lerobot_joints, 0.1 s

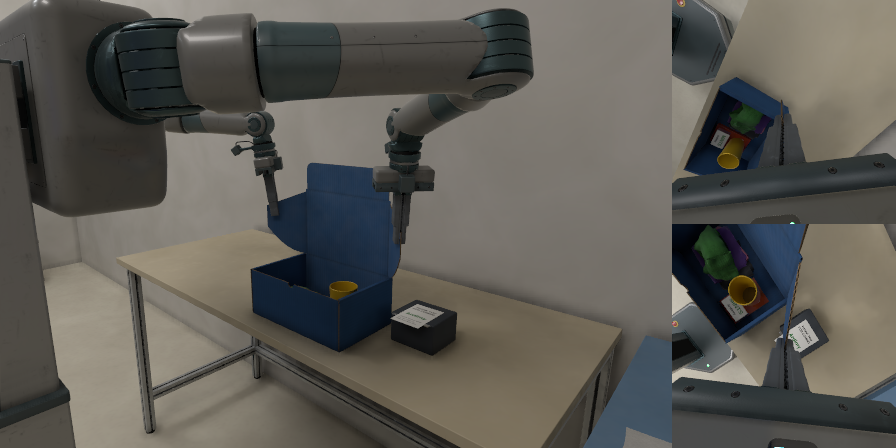R joints 96 45 -110 106 88 -66 12, 614 -227 263, 10 11 -99, 75 -66 0, 2. L joints 82 46 -89 107 80 -79 13, 611 225 263, 10 -10 -99, 74 67 1, 2. Torso joints 876. Base. Camera -210 -812 528, 70 67 -23, 69 -72 0
{"right_j1.pos": 96.2, "right_j2.pos": 44.8, "right_j3.pos": -109.9, "right_j4.pos": 105.9, "right_j5.pos": 87.8, "right_j6.pos": -65.7, "right_j7.pos": 12.2, "right_grip.pos": 2, "left_j1.pos": 81.5, "left_j2.pos": 46.4, "left_j3.pos": -89.1, "left_j4.pos": 106.8, "left_j5.pos": 80.5, "left_j6.pos": -78.6, "left_j7.pos": 13.0, "left_grip.pos": 2, "t1.pos": 876.3, "forward.pos": 0.0, "left.pos": 0.0, "turn_left.pos": 0.0}

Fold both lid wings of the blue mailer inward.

{"right_j1.pos": 96.6, "right_j2.pos": 44.2, "right_j3.pos": -110.5, "right_j4.pos": 107.6, "right_j5.pos": 86.4, "right_j6.pos": -65.7, "right_j7.pos": 20.3, "right_grip.pos": 3, "left_j1.pos": 81.3, "left_j2.pos": 46.1, "left_j3.pos": -88.9, "left_j4.pos": 108.4, "left_j5.pos": 79.8, "left_j6.pos": -79.1, "left_j7.pos": 20.0, "left_grip.pos": 3, "t1.pos": 876.1, "forward.pos": 0.0, "left.pos": -0.2, "turn_left.pos": 0.0}
